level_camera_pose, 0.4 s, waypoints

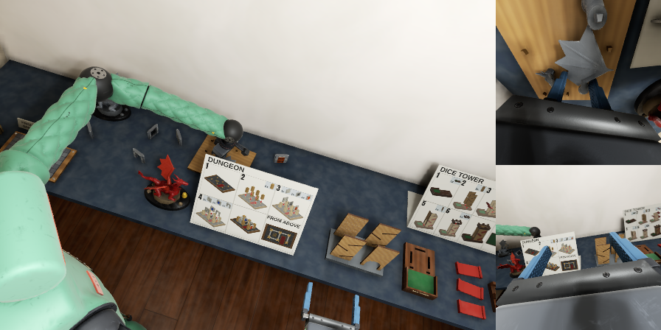R 348 967 307, 25 7 97, 97 -4 -24, 110. L 59 1328 981, -14 98 11, -61 0 -79, 41. Base. Camera 2187, 11 81 58, 99 -13 0
R587742327525507597597496476110 L515832495486598511439500421041 B500500500

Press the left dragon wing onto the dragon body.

L514830496496600500420497440031
